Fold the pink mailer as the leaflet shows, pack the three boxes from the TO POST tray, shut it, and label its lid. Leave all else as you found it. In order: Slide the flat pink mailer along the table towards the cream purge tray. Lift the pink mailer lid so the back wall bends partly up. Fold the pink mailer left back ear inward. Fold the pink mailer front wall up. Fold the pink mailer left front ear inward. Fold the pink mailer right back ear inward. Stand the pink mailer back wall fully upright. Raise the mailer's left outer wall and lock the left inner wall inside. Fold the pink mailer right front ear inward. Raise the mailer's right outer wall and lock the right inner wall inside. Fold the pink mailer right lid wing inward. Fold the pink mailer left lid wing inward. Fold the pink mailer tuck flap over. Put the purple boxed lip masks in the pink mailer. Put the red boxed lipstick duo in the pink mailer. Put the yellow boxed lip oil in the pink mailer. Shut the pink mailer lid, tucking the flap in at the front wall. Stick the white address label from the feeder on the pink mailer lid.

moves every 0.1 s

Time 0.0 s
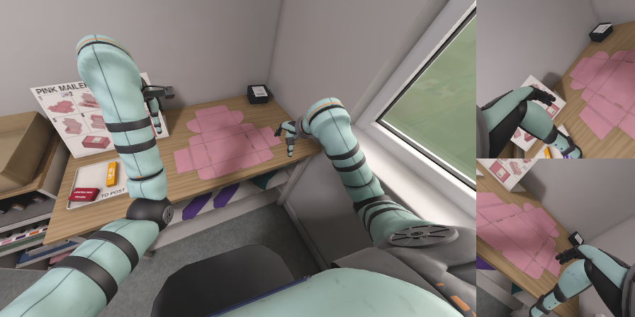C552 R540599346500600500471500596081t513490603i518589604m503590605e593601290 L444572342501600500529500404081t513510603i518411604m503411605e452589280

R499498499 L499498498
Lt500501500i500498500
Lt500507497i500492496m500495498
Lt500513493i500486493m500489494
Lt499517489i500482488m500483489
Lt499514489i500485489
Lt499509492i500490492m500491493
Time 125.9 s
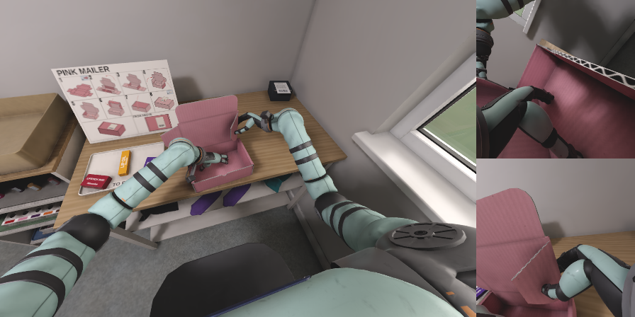C553 R500604365418553479477504597024t511520604i517555605m503557606e571610291 L479638343492597523408502461081t512516600i518406602m503406603e417597268

R505500502504488502500 Li501509502
R507500502503493500500
R509499501502503498500
R511499500501511497500t501501500
R524500502500509498500
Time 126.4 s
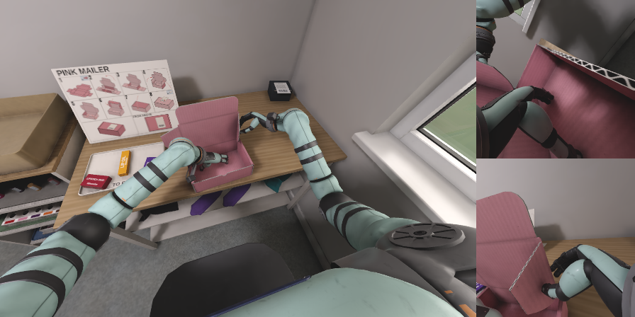C553 R505604365419556482478500598022t512521604i517556605m503555605e574610291 L479638343492597523408501461081t512514601i518406601m503406603e417597268

R535500504500504499500 Lt505493503i501509504
R526500503t501497500i500505500m500507500e512499496 Lm501501501
Li502510504
R500500501t500497500 Lt505493502
Rm500502500 Lt505493502i502508503m500499500
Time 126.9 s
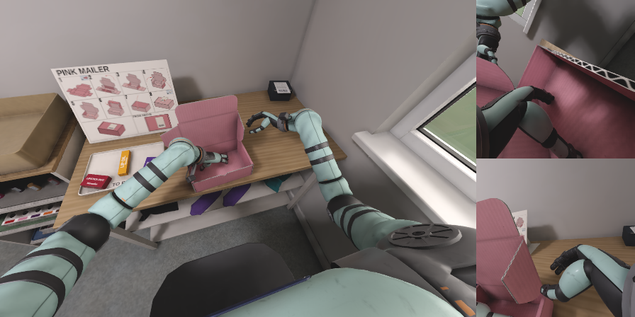C553 R514604366419556483480500598030t513518604i517560605m503561605e579609289 L479638343493597523408502461081t512515601i517407602m504406603e417597268

hold
L500499500500500500500t505494502
hold
Li501506502
Lt502498501i500503501
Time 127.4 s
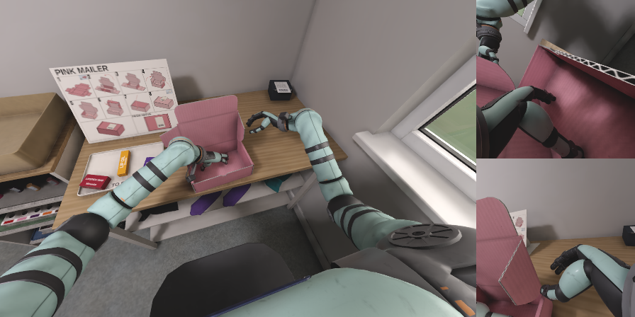C553 R514604366419556483480500598031t513518604i517561605m503561605e580609287 L479637342493597523408502461081t515512602i519411604m504405603e417597267

Li500502500
L499503499t501499500i500501500
L497509499t501500500i500500499
L496513499500500501500t500500499
L496513499t501501500i500499499
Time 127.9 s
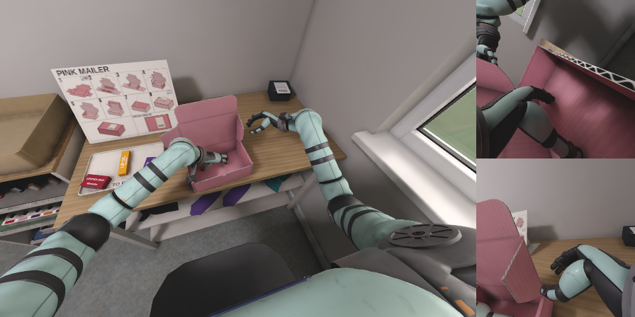C553 R514604366419556483480500598031t513518604i517561605m503561605e579609289 L479638343492597524408502461081t513512602i517410602m504405603e417597268

Li501499500
Lt503502500i502499500
Lt504500500i502499500
hold
L497511500
R500499501 Li502500501m499501500
R499500502 Li503500501
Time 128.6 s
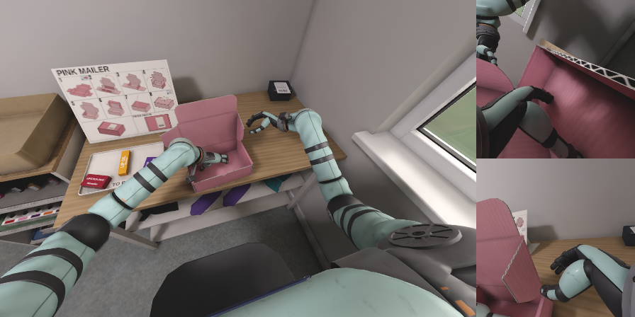C553 R514604367419556483480500598031t513518604i517561605m503561605e579609289 L479638343492597524408502461081t512516601i517406601m504405603e417597268

Li503501501
hold
R500499500 Lt504498501
Lt504499500i503501500
L497500500t504500500i503500500m500499499
L497486500
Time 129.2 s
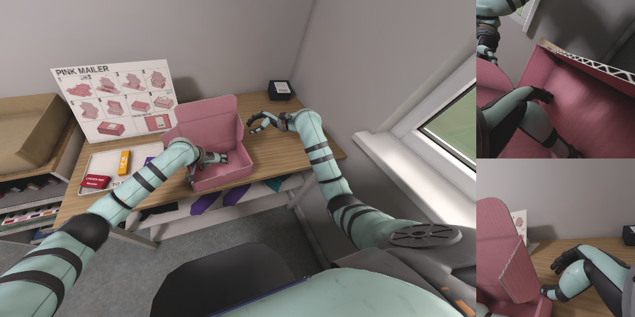C553 R514604366419556483480500598031t513518604i517561605m503561605e579609288 L478637343492597523408501461081t515516600i519405601m503405602e417597267

L499482500i502501500
L499489498t499501500i499500500
Lt497501499i498499499
hold
hold
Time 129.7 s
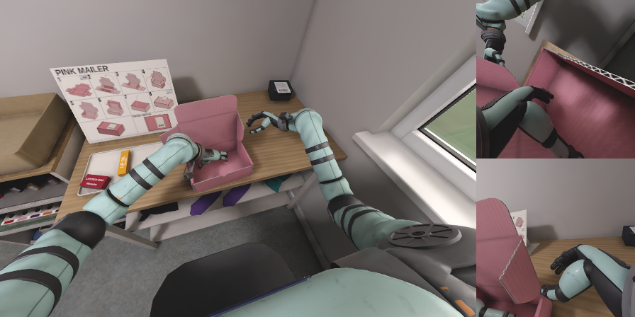C553 R514604366419556483480500598031t513518604i517561605m503561605e580609287 L478633342492597523408501461081t513517599i518405600m503404601e415595268

hold
R499499499
L500499499
L500499499
R499498498
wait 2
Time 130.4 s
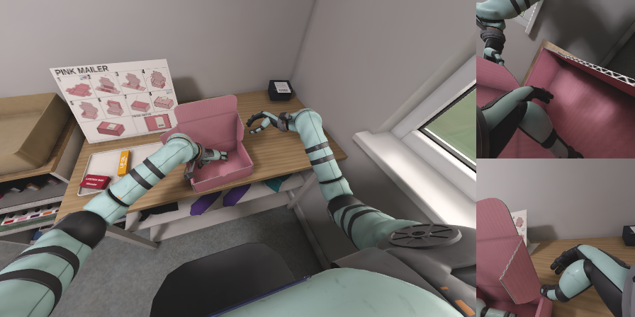C553 R514604366419556483480500598031t513518604i517561605m503561605e580609287 L478634343492597523408501461081t513517599i518404600m503404601e415595268

R502499493503495494500t500496500i500505500m500504500 L499482499t500497502i500503502m500503502
R505499487506491489500t500490500i500510500m500510500 L499465499t500492505i500508505m500509504
R506499485507489487500t500485500i500515500m500515500 L500459499t500489505i500511505m500511504
R506499486508488487500t500482500i500517500m500517500 L499462498499499499500t500489503i500512503m500511502
R505499486508489487500t500482499i500515500m500518500 L493475496498493496500t500488501i500510501m500511500
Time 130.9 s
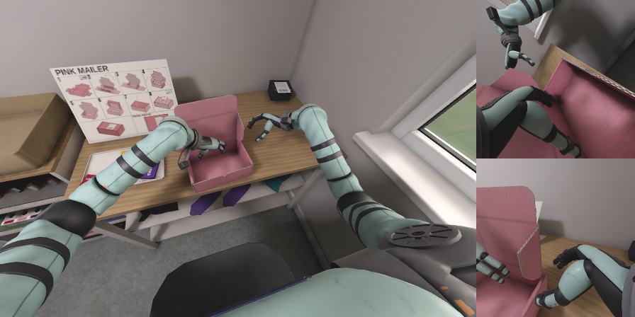C553 R518605359436574479462494592065t513501605i517579605m503578605e586606288 L478616342492597522409502459076t513506604i518417605m503416605e412589272

R505499485507489487500t500482497i500517497m500518498 L486489494497488492500t500493500i500510500m500512500
R504498485507489487500t500487496i500513496 L484495493496485490500t500498500i500512500m500512500
R504498485507489487500i500508497m500507498e507492505 L483496492496484491500t500499500i500506500m500505500
R505499485507489487500e507492504 L483496492496485491500t500494500i500505500m500505500
R505499485507489487500e508491504 L484496492496485491500t500492500i499500500m501500500
